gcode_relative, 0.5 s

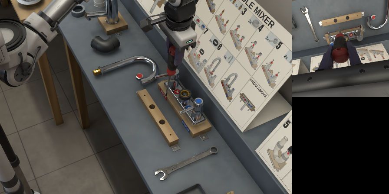R 646 -207 302, 0 5 -100, -3 100 5, 31. Base. Camera 214 -896 1108, 29 57 -77, 90 -45 0

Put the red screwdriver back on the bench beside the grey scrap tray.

G91 G1 X-41.5 Y-60.8 Z-21.9 A-1.6 B1.5 C-53.4 S0.4
